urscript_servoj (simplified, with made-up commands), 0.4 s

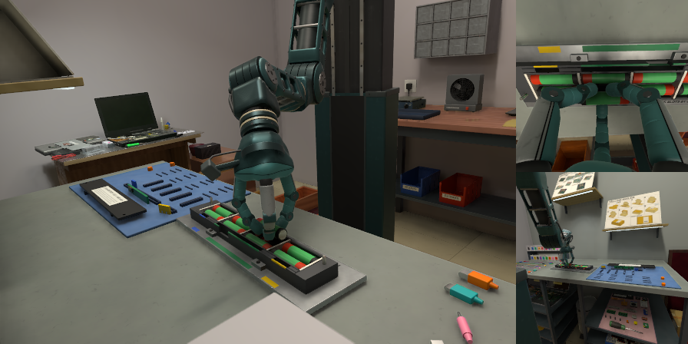R joints -15 20 84 20 -69 149, 529 155 900, 0 0 -100, -71 -70 0, 20, tips 0 -16 150, 13 8 150, -20 12 153. Torso joints 778. Base. Camera 943 507 1161, -72 -63 -29, -64 77 -8
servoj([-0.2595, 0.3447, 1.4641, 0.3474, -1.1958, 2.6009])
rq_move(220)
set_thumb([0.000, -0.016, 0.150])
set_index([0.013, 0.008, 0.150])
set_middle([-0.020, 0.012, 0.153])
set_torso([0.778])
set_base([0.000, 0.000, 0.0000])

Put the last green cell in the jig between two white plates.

servoj([-0.2582, 0.3429, 1.4702, 0.3476, -1.2007, 2.6017])
rq_move(193)
set_thumb([0.000, -0.026, 0.153])
set_index([0.024, 0.014, 0.153])
set_middle([-0.022, 0.013, 0.153])
set_base([0.000, 0.000, 0.0001])
